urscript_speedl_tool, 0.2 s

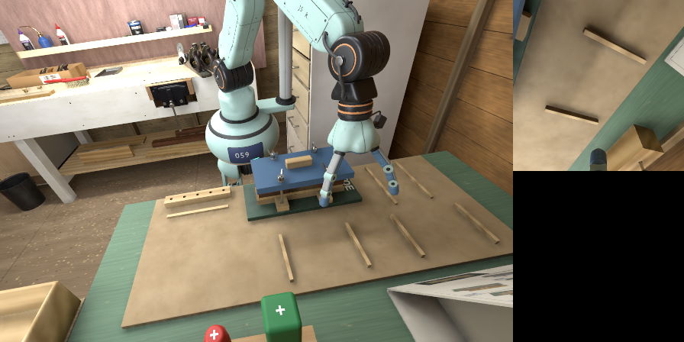R 165 363 399, 2 99 -17, 12 -17 -98, 142, tips 0 -85 145, 71 41 146, -71 41 147. Base. Camera 522, -7 61 79, 99 11 0

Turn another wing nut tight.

speedl(in_tool([-0.089, 0.022, 0.005, 0.00, 0.00, 0.00]), a=5)
rq_move(0)
set_thumb([0.000, 0.000, 0.000])
set_index([0.000, 0.000, 0.000])
set_middle([0.000, 0.000, 0.000])
set_base([0.000, 0.000, 0.00])
